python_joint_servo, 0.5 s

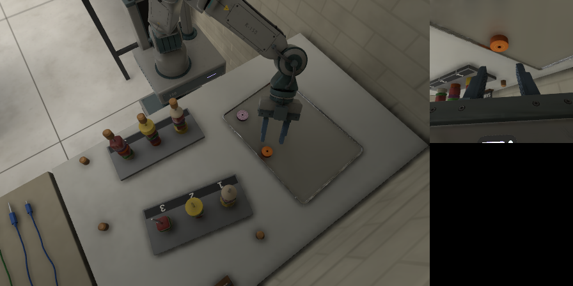R joints 11 26 40 97 -61 60 94, 639 76 81, 47 -38 -79, 63 77 0, 44. Torso joints 352. Base. Camera 804 -213 712, -35 20 -92, 51 86 -1
arm.servo_j([0.189, 0.455, 0.689, 1.687, -1.057, 1.039, 1.640])
arm.gripper.move(0.044)
torso.move(0.352)
base.move(0.000, 0.000, 0.000)

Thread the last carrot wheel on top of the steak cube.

arm.servo_j([0.159, 0.534, 0.619, 1.736, -1.157, 0.951, 1.747])
